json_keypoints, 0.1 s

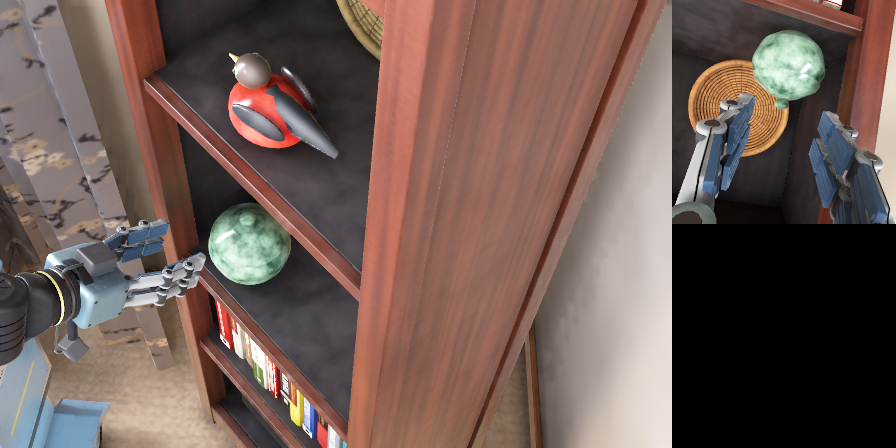R 280 -483 153, 67 -58 -47, 65 76 0, 60. Camera -322 -713 1097, 58 2 -82, 7 -100 2
{"arm": {"points": [199.4, -414.4, 209.0, 254.0, -513.9, 153.0, 306.1, -453.0, 153.0]}}

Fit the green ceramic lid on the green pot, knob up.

{"arm": {"points": [192.0, -407.6, 210.3, 246.4, -507.0, 154.0, 298.6, -446.2, 154.2]}}
